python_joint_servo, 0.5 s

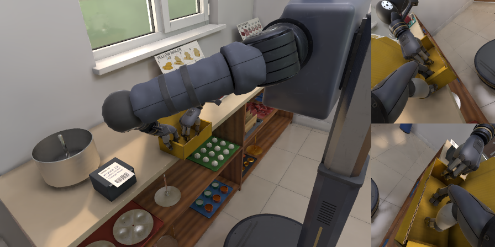R joints 37 20 -62 81 67 -57 -43, 468 8 797, -1 0 -100, 9 100 -1, 37, tips 14 20 124, 23 73 125, 6 72 125, -10 40 66, -21 39 59. L joints 70 45 -108 86 -57 36 105, 469 152 826, -1 -4 -100, 0 100 -4, 4, tips 15 -47 123, 23 -66 124, 6 -66 123, -10 -43 56, -22 -42 51. Torso joints 776. Base. Camera -120 715 1433, 56 -64 -52, -78 -62 -8
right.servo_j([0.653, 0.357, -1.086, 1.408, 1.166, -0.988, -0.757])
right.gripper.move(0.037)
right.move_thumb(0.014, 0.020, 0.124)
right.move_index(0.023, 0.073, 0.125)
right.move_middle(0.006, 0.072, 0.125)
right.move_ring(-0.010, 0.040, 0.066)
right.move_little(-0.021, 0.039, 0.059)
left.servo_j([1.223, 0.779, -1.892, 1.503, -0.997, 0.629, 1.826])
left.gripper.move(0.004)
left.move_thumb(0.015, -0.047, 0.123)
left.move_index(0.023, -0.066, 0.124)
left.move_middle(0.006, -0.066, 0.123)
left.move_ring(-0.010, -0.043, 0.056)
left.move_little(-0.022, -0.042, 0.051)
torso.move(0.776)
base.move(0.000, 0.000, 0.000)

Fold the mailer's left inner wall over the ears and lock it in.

right.servo_j([0.650, 0.347, -1.087, 1.368, 1.184, -0.983, -0.789])
right.gripper.move(0.034)
right.move_thumb(0.016, 0.024, 0.124)
right.move_index(0.024, 0.073, 0.126)
right.move_middle(0.007, 0.074, 0.126)
right.move_little(-0.021, 0.040, 0.059)
left.servo_j([1.185, 0.739, -1.893, 1.439, -0.994, 0.623, 1.799])
left.gripper.move(0.000)
left.move_thumb(0.017, -0.060, 0.118)
left.move_index(0.023, -0.064, 0.124)
left.move_middle(0.006, -0.064, 0.123)
left.move_ring(-0.011, -0.043, 0.056)
left.move_little(-0.021, -0.041, 0.051)
torso.move(0.775)
